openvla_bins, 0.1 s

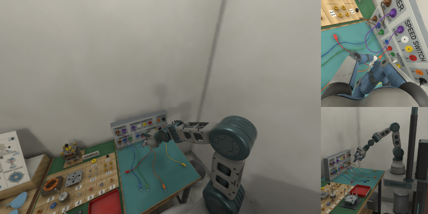R -92 236 735, -50 41 77, 68 -37 63, 7, tips 0 -17 158, -23 0 94, 0 9 157, 17 0 122. Base. Camera 762, 0 -86 -51

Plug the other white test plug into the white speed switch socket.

123 117 136 128 139 136 0 128 128 128 128 128 128 128 128 128 128 128 128 128 128 128
